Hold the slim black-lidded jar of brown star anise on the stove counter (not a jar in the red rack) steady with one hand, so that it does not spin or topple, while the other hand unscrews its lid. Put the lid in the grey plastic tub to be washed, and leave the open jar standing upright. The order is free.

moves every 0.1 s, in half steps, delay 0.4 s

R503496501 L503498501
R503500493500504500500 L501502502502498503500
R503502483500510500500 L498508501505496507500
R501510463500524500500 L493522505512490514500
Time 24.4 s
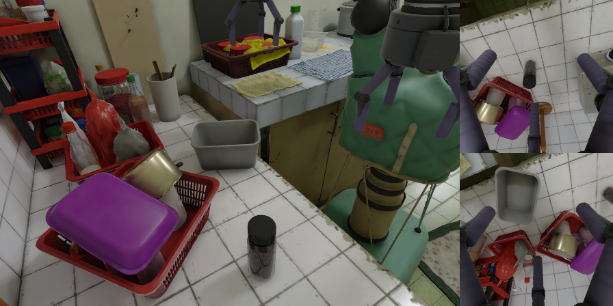C537 R515542413500600500568500427102e571458476 L559555331500600500568500427102e637465358

R499516442500538500500 L487536506519486521500
R497524419500552500500 L481552511528478529500
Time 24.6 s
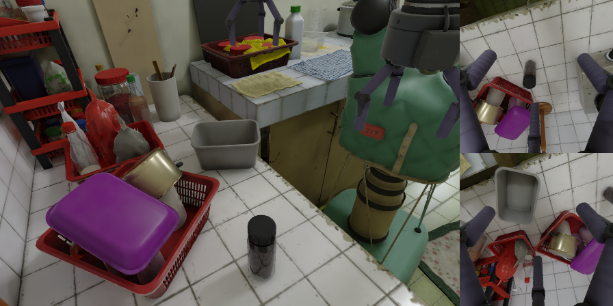C537 R515542413500600500568500427102e571458476 L559555331500600500568500427102e637465358

R496532400500566500500 L475566510536472538500
R496536386500574500500 L471574511541466542500
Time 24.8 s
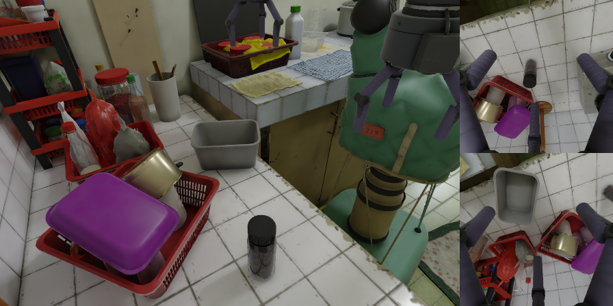C537 R515543411500600500566500425102e571458475 L558556332498600502569503428102e638465358

R496538379498578501500 L469580512544462545500
R495538377499580503500 L468580510544458545500
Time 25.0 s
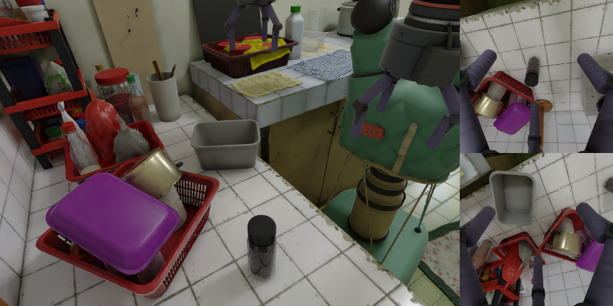C537 R515544406500600500556500417102e569459472 L557559332492599507572511431102e638466356

R495538377499580503500 L468582510542456544500
R495540377498580501500 L469580507541454542500e498570458
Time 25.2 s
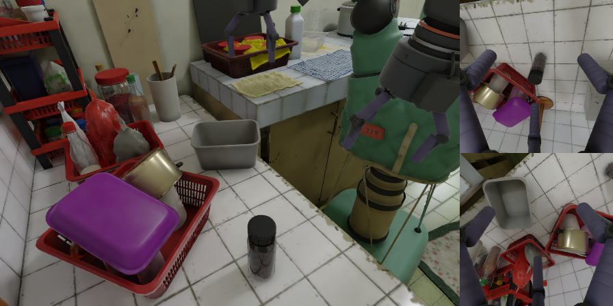C537 R514547397501600501539500408102e565460466 L554565333480597517575526439102e639467354

R494540380498580501500 L469580504539452539500e498582470
R495540384498578501500 L471578503536450538500e503596486
